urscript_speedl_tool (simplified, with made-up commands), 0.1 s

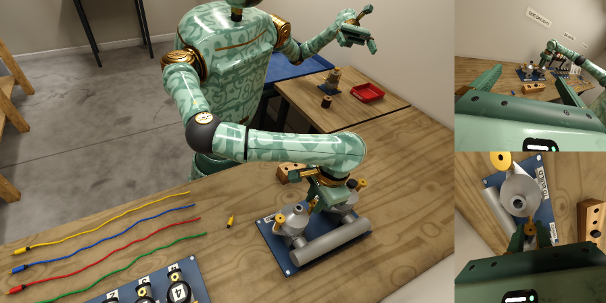R 249 558 331, 2 100 1, -32 0 95, 25. L 485 368 867, -11 7 -99, -98 -16 10, 110. Base. Camera 701, 2 74 68, 100 -3 0

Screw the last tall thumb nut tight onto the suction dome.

right: speedl(in_tool([0.000, 0.000, 0.000, 0.00, -0.01, 0.15]), a=5)
right: rq_move(216)
left: speedl(in_tool([0.000, 0.000, 0.000, 0.00, 0.00, 0.00]), a=5)
left: rq_move(0)
set_base([0.000, 0.000, 0.00])
